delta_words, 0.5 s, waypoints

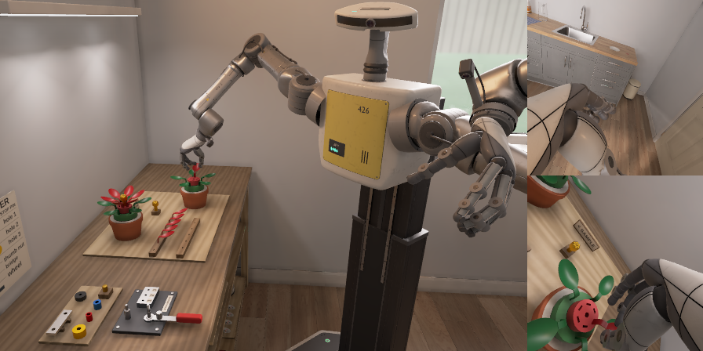R -286 596 1620, 9 94 34, -100 9 3, 21, tips 14 25 134, 25 78 136, 6 48 125, -12 70 132. L 256 237 541, -77 63 -12, -25 -13 96, 104, tips 9 10 133, 25 -112 135, 6 -113 135, -11 -113 131. Base. Camera 785, 1 37 93, 100 -2 0

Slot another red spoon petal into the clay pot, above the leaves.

R left 19 down 5 near 155 tipnear 1 cw 34 tipleft 1 open 1t500499501i500500500m500500500r500500500 L right 0 tipaway 0 B500500500
